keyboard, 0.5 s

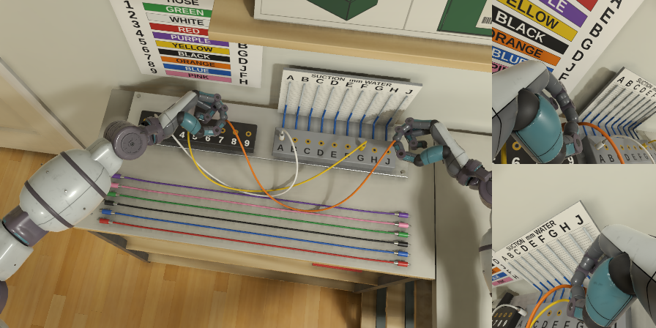R 357 956 410, -91 39 14, 15 0 99, 0, tips 22 49 134, 28 66 136, 9 56 78. L -59 960 471, 90 42 -14, -15 -1 -99, 0, tips 23 -49 134, 29 -65 136, 9 -56 78. Base. Camera 1094, -1 94 35, 100 1 0

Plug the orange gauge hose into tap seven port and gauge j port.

L> r1 s1 thumb 0 3 2 index 0 -3 2
